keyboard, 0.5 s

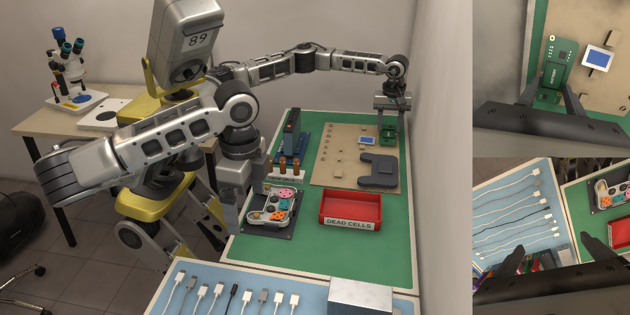R -26 490 588, 0 100 0, 39 0 92, 110. L 439 705 1195, 0 100 0, -96 0 29, 48. Base. Camera 738, -5 54 84, 100 9 0

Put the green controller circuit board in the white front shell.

L> f3 x10
